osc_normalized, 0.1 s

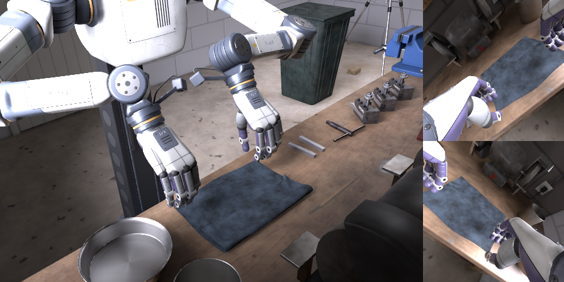R 517 -224 918, -5 -1 -100, 100 5 -6, 28, tips 15 26 124, 21 68 125, 4 68 125, -13 69 121, -28 71 109. L 522 -22 917, -5 1 -100, -99 10 6, 28, tips 15 -25 125, 21 -69 126, 4 -68 125, -13 -69 122, -28 -71 109. Base. Camera 989 -529 1371, -65 54 -52, 66 75 -5

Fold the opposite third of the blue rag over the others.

[-0.012, 0.001, -0.026, 0.002, 0.007, 0.001, 0.42, 0.000, 0.000, 0.000, 0.000, 0.000, 0.000, 0.000, 0.000, 0.000, 0.000, 0.000, 0.000, 0.000, 0.000, 0.000, -0.013, -0.002, -0.024, 0.003, 0.007, 0.000, 0.41, 0.000, 0.000, 0.000, 0.000, 0.000, 0.000, 0.000, 0.000, 0.000, 0.000, 0.000, 0.000, 0.000, 0.000, 0.000, 0.000, 0.000, 0.000]
